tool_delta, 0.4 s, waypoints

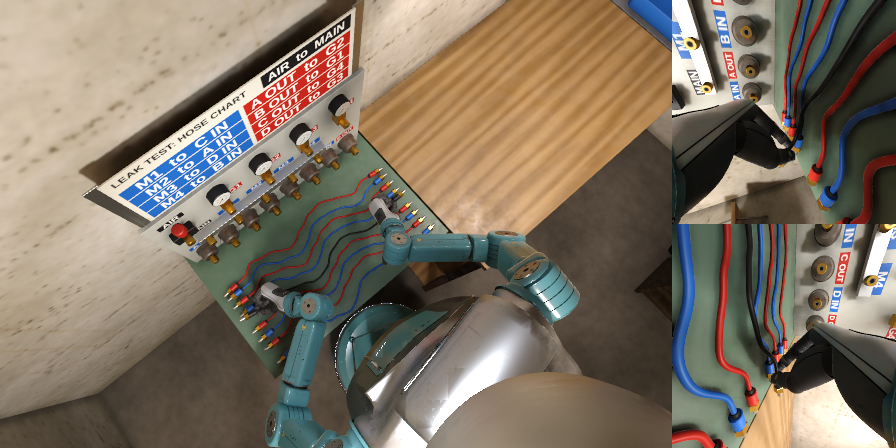R 167 1205 376, 48 69 54, -73 -2 68, 0, tips 15 37 124, 17 55 126, 7 45 62. L -214 1204 61, -57 70 -44, 62 2 -78, 0, tips 11 -38 124, 16 -54 126, 6 -45 63. Base. Camera 2104, 0 97 25, 100 0 0

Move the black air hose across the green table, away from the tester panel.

R517494516500500500501t501510497i501490497m500500500 L517506516500500500500t504489497i502513496m500500500
